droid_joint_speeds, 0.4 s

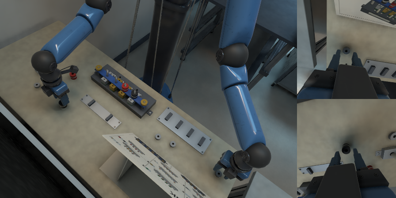R joints 2 11 76 0 -87 12, 500 -231 853, 0 0 -100, -25 -97 0, 43. L joints 35 23 55 0 -79 -49, 476 488 840, 0 0 -100, -25 -97 0, 39. Torso joints 817. Base. Camera 787 203 1588, -53 -12 -84, -41 90 13

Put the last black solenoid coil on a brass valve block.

[0.00, 0.07, -0.27, 0.00, 0.20, 0.00, 0.54, 0.00, 0.00, 0.00, 0.00, 0.00, 0.00, 0.59, 0.000, 0.000, 0.000, 0.000]
